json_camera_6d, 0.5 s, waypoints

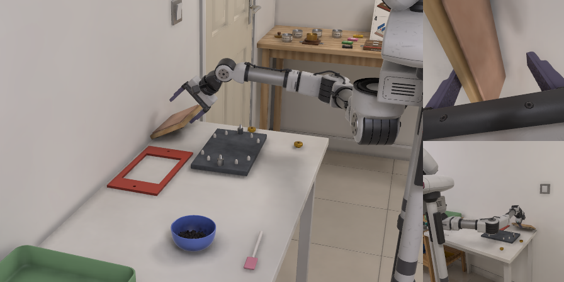R -100 -112 2071, -66 56 50, -67 -74 -7, 93. Base. Camera 825, 0 -91 -41
{"arm": {"position": [-0.100, -0.112, 2.071], "rotation": [-0.331, 0.386, -0.861, -0.673, -0.736, -0.071], "gripper": 0.093}, "base": [0.000, 0.000, 0.000]}

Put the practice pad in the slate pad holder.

{"arm": {"position": [-0.102, -0.114, 2.072], "rotation": [-0.331, 0.387, -0.861, -0.668, -0.741, -0.076], "gripper": 0.011}, "base": [0.000, 0.000, 0.000]}
